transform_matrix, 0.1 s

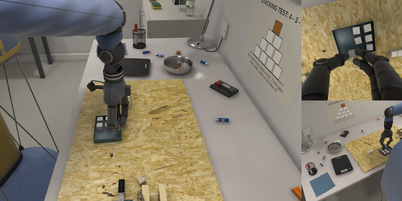R 649 -58 62, -1 0 -100, -5 100 0, 11, tips 0 -18 176, 15 18 178, -15 14 177. Base. Camera 888 -633 613, -17 78 -60, 98 21 0
matrix: -0.999 -0.050 -0.007 0.649 -0.050 0.999 -0.003 -0.058 0.008 -0.002 -1.000 0.062; gripper: 0.011; thumb: 0.000 -0.018 0.176; index: 0.015 0.018 0.178; middle: -0.015 0.014 0.177
base: 0.000 0.000 0.000

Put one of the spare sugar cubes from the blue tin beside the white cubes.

matrix: -0.959 -0.282 -0.007 0.645 -0.282 0.959 -0.003 -0.026 0.008 -0.001 -1.000 0.078; gripper: 0.000; thumb: 0.000 -0.015 0.174; index: 0.015 0.012 0.177
